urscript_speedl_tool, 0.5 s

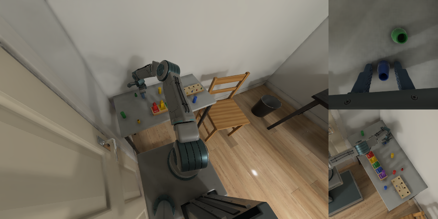R -193 759 678, 0 100 -1, -38 1 92, 40. Base. Head -19 55. Camera 775, 0 82 57, 100 0 0

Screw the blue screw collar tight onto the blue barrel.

speedl(in_tool([0.000, 0.000, 0.001, 0.00, 0.00, 0.00]), a=5)
rq_move(216)
set_base([0.000, 0.000, 0.000])
set_head([0.00, 0.00])
